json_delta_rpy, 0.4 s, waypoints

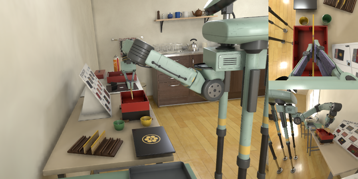R 604 -185 965, -7 46 -89, 99 13 -1, 3. Base. Camera 506 981 1290, 6 -96 -28, -100 -5 -7

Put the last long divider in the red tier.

{"arm": {"position": {"x": -10.9, "y": -16.2, "z": -14.1}, "rotation": {"roll": -0.2, "pitch": 0.2, "yaw": 0.1}, "grip": 0.00}, "base": {"forward": -0.4, "left": -0.4, "turn_left": 0.0}}
